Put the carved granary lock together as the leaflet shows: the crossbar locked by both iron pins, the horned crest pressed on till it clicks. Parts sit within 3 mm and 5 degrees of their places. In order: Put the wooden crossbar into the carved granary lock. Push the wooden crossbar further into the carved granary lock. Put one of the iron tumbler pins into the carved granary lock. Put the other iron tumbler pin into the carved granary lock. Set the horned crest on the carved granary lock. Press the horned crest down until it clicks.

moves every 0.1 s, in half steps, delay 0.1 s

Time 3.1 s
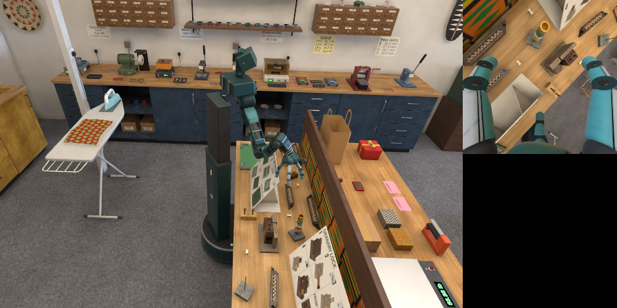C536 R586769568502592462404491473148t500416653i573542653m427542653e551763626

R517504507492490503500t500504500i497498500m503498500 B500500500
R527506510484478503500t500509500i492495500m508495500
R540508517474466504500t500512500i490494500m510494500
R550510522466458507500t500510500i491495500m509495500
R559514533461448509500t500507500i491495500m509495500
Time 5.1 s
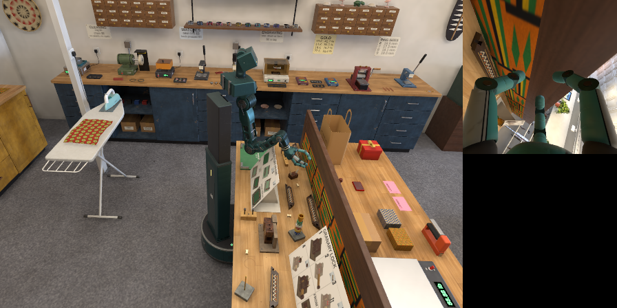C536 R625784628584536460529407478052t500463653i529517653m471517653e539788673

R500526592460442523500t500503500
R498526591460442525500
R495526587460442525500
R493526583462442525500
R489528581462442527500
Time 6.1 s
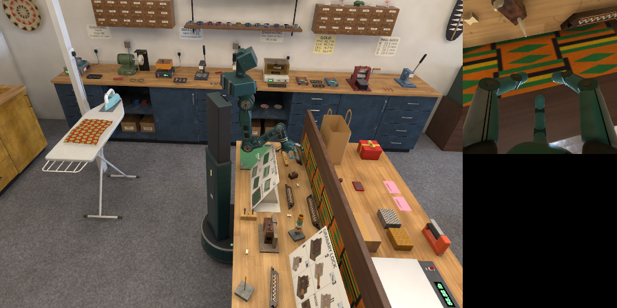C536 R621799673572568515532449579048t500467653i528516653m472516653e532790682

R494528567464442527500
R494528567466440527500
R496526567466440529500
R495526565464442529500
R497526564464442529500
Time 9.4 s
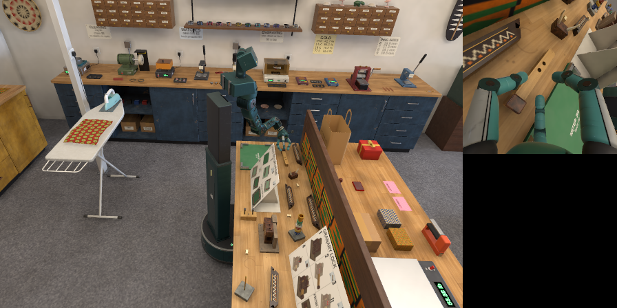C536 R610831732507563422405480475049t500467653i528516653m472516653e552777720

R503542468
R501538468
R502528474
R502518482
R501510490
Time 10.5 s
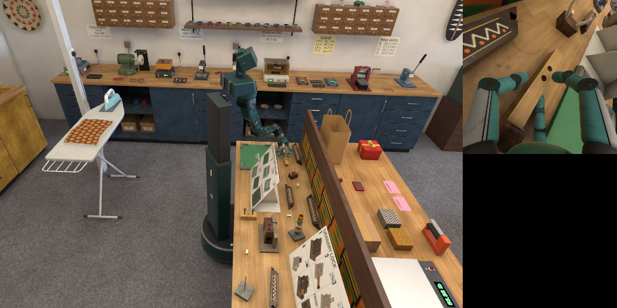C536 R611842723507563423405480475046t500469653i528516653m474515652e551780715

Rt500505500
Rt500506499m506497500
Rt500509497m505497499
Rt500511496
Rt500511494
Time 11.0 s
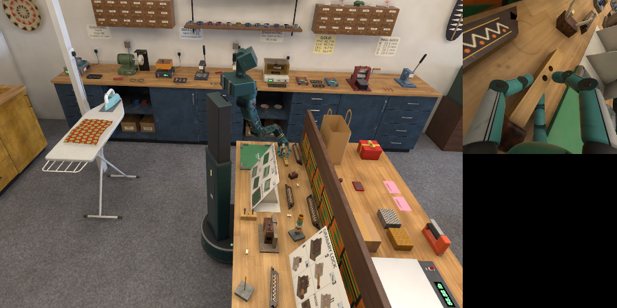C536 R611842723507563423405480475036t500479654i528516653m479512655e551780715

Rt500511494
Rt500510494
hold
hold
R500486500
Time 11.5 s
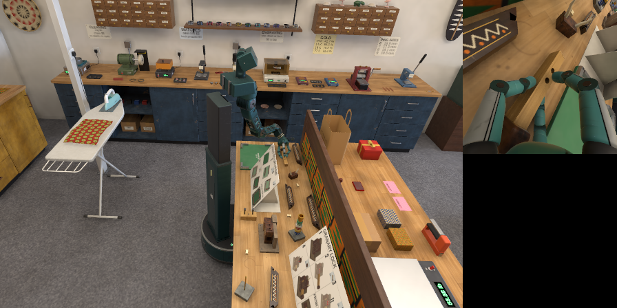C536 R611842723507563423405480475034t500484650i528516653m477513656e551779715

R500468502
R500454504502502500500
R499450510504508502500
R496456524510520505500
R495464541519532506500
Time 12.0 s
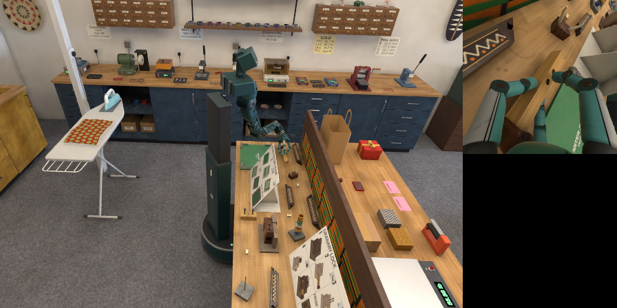C536 R611834724505564424405480477034t500486649i528516653m475514656e550781714

R495466557525546510500
R490464569531556513500
R486462577533562515500
R481464578533564515500
R477468578532564517500
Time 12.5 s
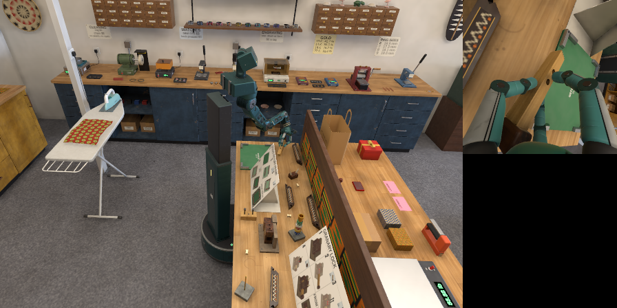C536 R607825740470579446405472513034t500486649i528516653m475514656e563769725

R473472579532566517500
R471480579532566517500
R469488581530566518500
R465494583530566520500
R461498586528568520500
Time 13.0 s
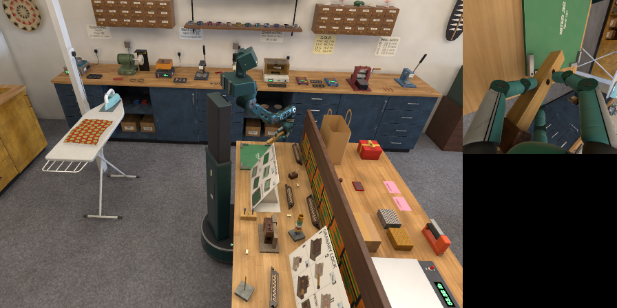C536 R599819762440580497431450552034t500486649i528516653m475514656e573759728

R459500586526568520500
R457496588526568522500
R457488586524568524500
R457478584520568526500
R457464580516566529500
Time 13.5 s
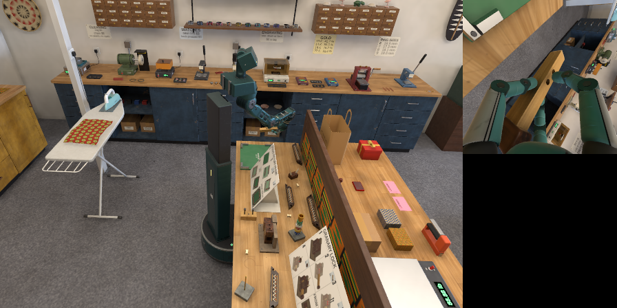C536 R589817787442563552481428566034t500486649i528516653m475514656e570765724

R456450576515566531500
R454434568511564535500
R451418560507562540500
R448404549504560542500
R447396539500556544500
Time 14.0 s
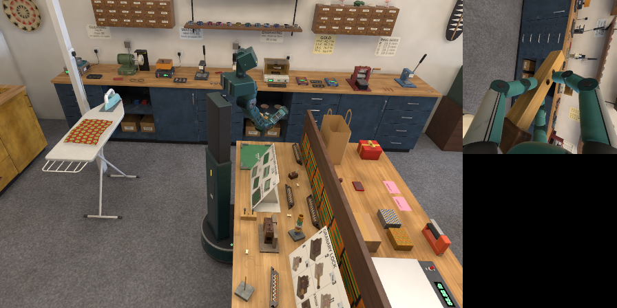C536 R578801807469543585540425553034t500486649i528516653m475514656e559774720

R446390529498552544500
R450388522496550543500
R453396514495546541500
R459406510497540536500
R468426507499530530500
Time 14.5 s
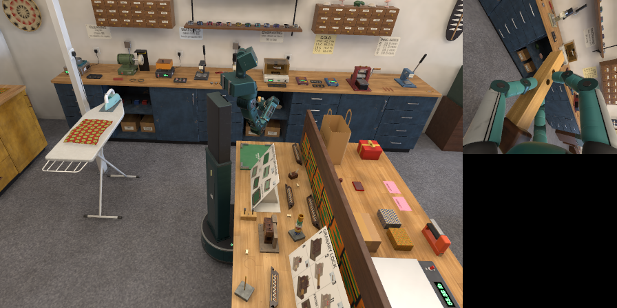C536 R565773815497540592583450525034t500486649i528516653m475514656e551777721

R478446506500522522500
R488472503501512512500
hold
hold
hold
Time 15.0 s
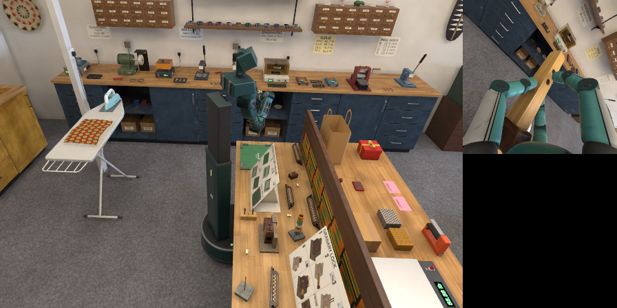C536 R560761816506541591593465509034t500486649i528516653m475514656e549776724

hold
R510482495504502498500
R521464490507506493500
R535442483511510489500
R544426476515512487500
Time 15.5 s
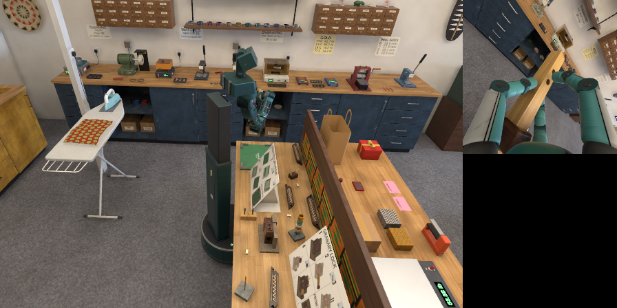C536 R562757815509538592592462507034t500486649i528516653m475514656e550776724

R552410472517516485500
R555402467519518484500
R555396465521518482500
R555398465521518482500
R555398463521520482500
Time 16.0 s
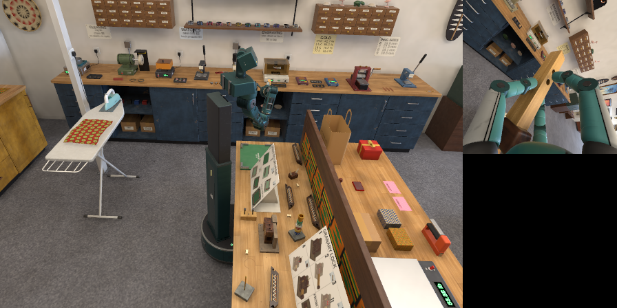C536 R576734808526521594586450488034t500486649i528516653m475514656e558771726

R553396461521520482500
R551398458521520482500
R550396456522520480500
R546398454520520480500
R544398452521520482500
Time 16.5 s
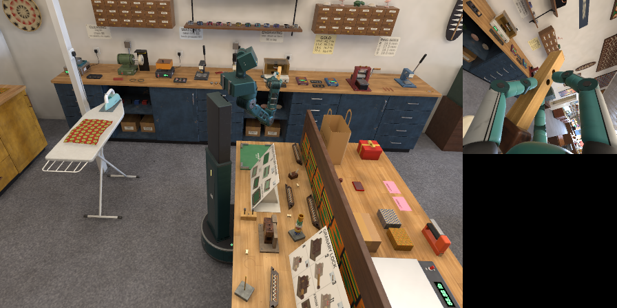C536 R591706797544498590573442463034t500486649i528516653m475514656e569761729

R542398448521520482500
R542398446521520482500
R539398444521520484500
R535398443521522484500
R533398439521522482500
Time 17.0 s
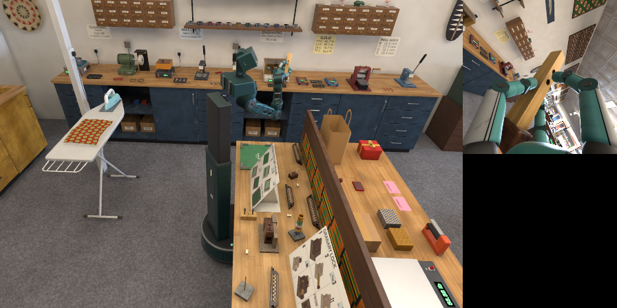C536 R602678783557475578555440441034t500486649i528516653m475514656e582748730

R531400439519520482500
R531400437519522484500
R529402435519522484500
R526400434521522484500
R524402434519520484500
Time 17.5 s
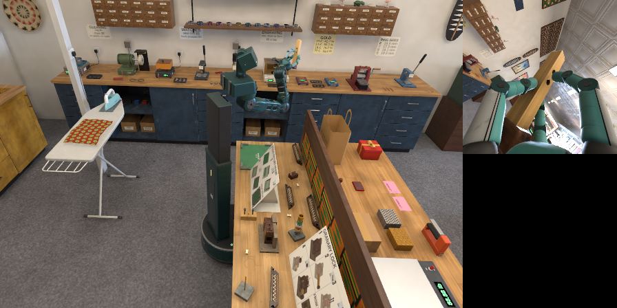C536 R611651766565454560533446423034t500486649i528516653m475514656e593732727

R521410438517518487500
R517422444515516489500
R514438457511514491500
R509456469509510493500
R505476484506506496500
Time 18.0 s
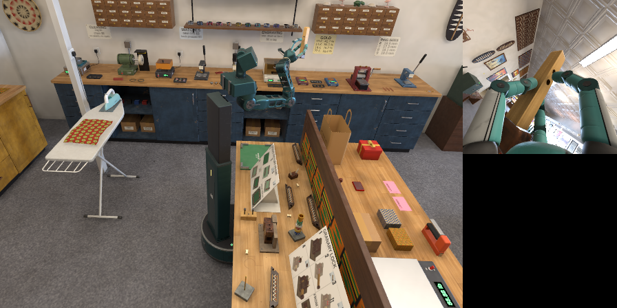C536 R617629750567439542514455412034t500486649i528516653m475514656e601718721

hold
hold
hold
B500500499
B499500494
B497500488
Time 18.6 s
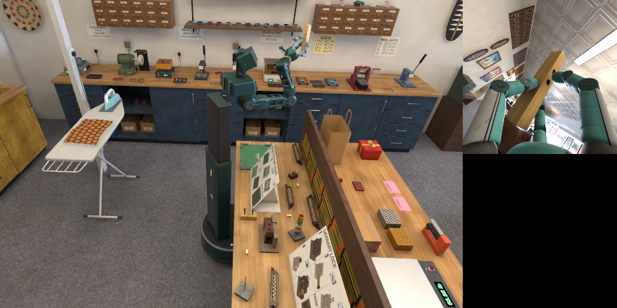C536 R617626748567437539511457410034t500486649i528516653m475514656e601716720

B495500481
B494500475
R498498496 B492500469
R499498496 B491500463
B489500457
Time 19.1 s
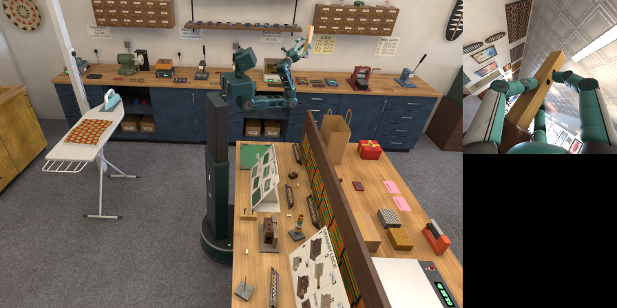C536 R620626739570437534504457410034t500486649i528516653m475514656e602716712

B488501452
B486501446
B486501442
B484501438
R499498498 B483501433
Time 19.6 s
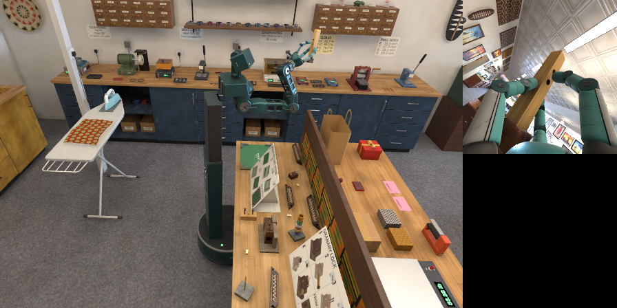C536 R624626715575437520488457411034t500486649i528516653m475514656e601716692

B482501429
B482501426
B480501422
B479502419
B479502417
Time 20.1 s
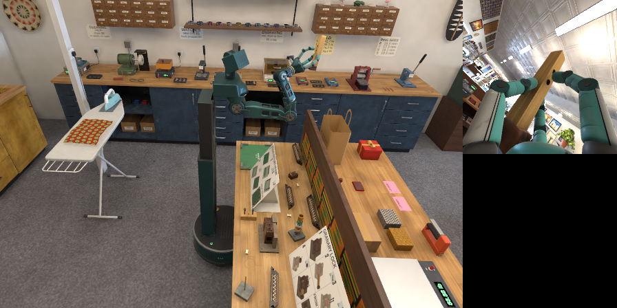C536 R621626680577437500465457417034t500486649i528516653m475514656e593716663

B479502415
R499500501 B478502414
B478502412
R499500502500502500500 B478502412
B478502413
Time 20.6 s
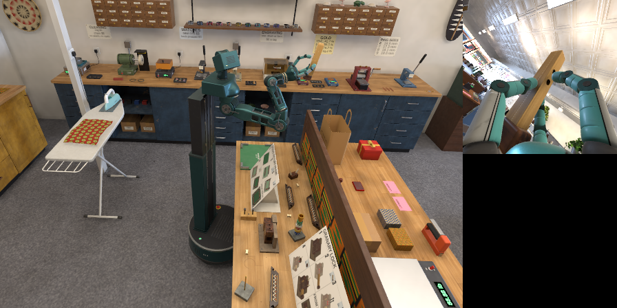C536 R606626640574437476441457432034t500486649i528516653m475514656e574716634

B478502414
R499498502 B478502414
B479502415
B479502417
B479502418
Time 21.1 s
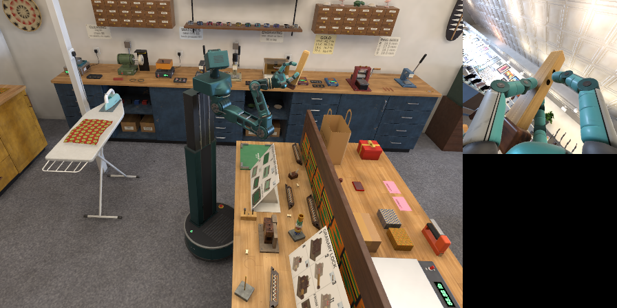C536 R579626608562437454422457455034t500486649i528516653m475514656e547716611

B480502421
B481502425
B482502429
B483502433
B484502437
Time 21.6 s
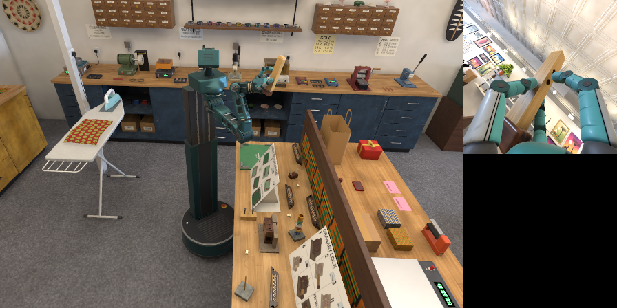C536 R547626587546437438412457479034t500486649i528516653m475514656e517716599

R502500502 B485502441
R502500502 B487502446
B488501452
B489501457
R504500499 B490501461
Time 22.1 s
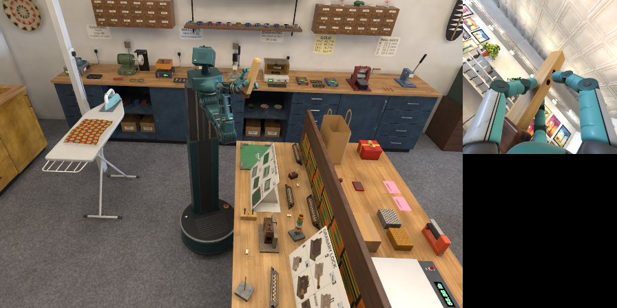C536 R520626578532437430410457498034t500486649i528516653m475514656e494716596

B492501466
B494501473
B495501479
R502500499500498500500 B497501485
B498501491
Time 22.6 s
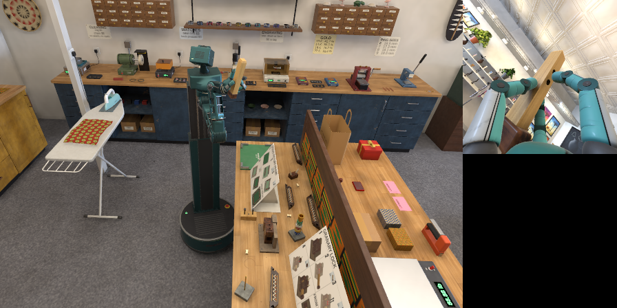C536 R506626576524437426410457508034t500486649i528516653m475514656e482716597

B501501496
R502500499 B504501497
B509501496
B514501493
B520501490
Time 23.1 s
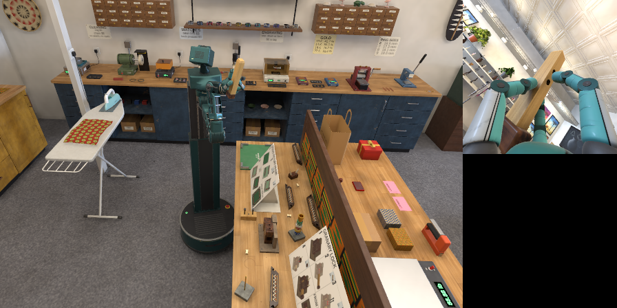C536 R505626574524437426410457508034t500486649i528516653m475514656e481716595

B525501486
B530500482
B534500478
B538499477
B543499476
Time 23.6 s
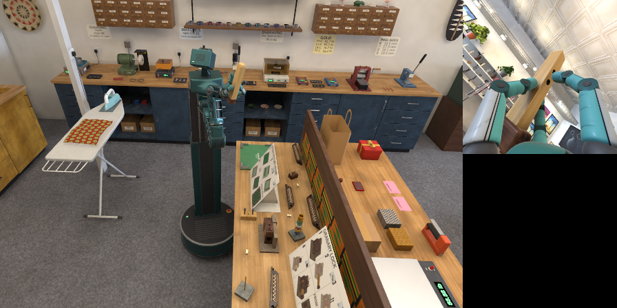C536 R505626560522437426410457510034t500486649i528516653m475514656e482716581

R499500496 B548498475
B552498475
B555498475
B558498476
B562497474
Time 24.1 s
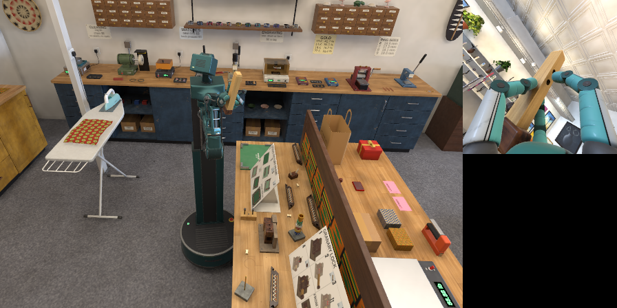C536 R501626531517437424411457516034t500486649i528516653m475514656e479716555

B566497474
B568497475
B570497476
B572497476
B574497477
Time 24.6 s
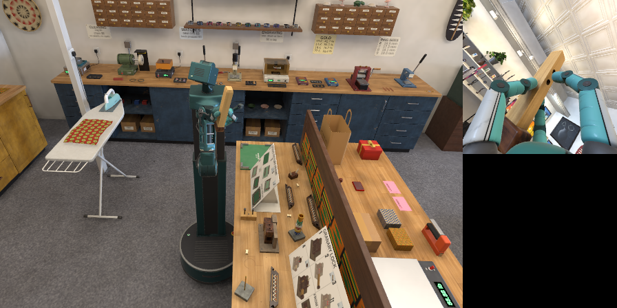C536 R493626494510437423413457524034t500486649i528516653m475514656e473716519

B576497477
B576497477
B576497477
B577497477
B577497477
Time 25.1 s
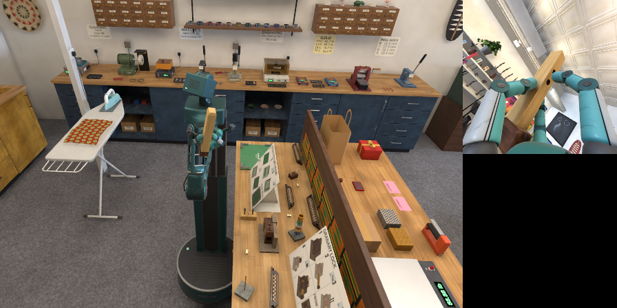C536 R480626452503437423416457532034t500486649i528516653m475514656e463716479

B577497478
B576498478
B574498478
B573498477
B572498477
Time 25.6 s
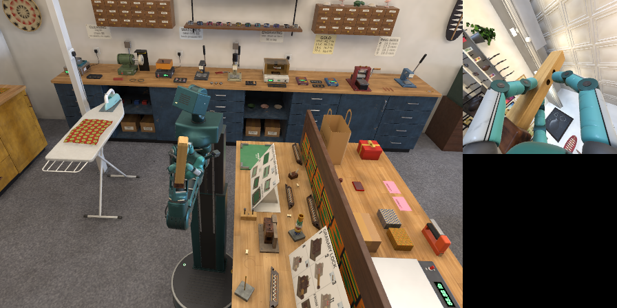C536 R465626411496437423419457540034t500486649i528516653m475514656e450716440

B570498479
B568498479
B564498480
R500498503 B561498482
B557499484
